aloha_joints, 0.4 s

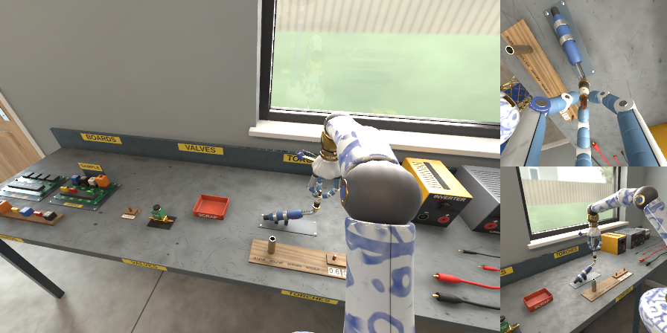R joints -9 32 -11 73 6 76 54, 586 21 198, -1 0 -100, 56 -83 -1, 17, tips 0 -17 146, 14 8 147, -15 8 147. Torso joints 471. Base. Camera 26 166 710, 78 14 -60, 17 -99 0
[-0.160, 0.561, -0.190, 1.281, 0.102, 1.323, 0.948, 0.12, 0.000, -0.017, 0.146, 0.014, 0.008, 0.147, -0.015, 0.008, 0.147, 0.471, 0.000, 0.000, 0.000]

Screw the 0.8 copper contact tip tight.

[-0.055, 0.556, -0.028, 1.277, 0.017, 1.324, 0.199, 0.06, 0.000, -0.013, 0.146, 0.009, 0.005, 0.147, -0.010, 0.006, 0.147, 0.471, 0.000, 0.000, 0.000]
